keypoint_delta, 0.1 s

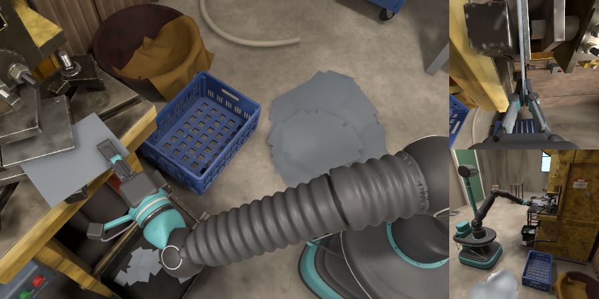R -187 587 302, -63 -3 77, 4 -100 -1, 1. Camera 1332, 4 89 46, 100 -4 0

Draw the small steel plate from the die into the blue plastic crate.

R500500487504496503504505503
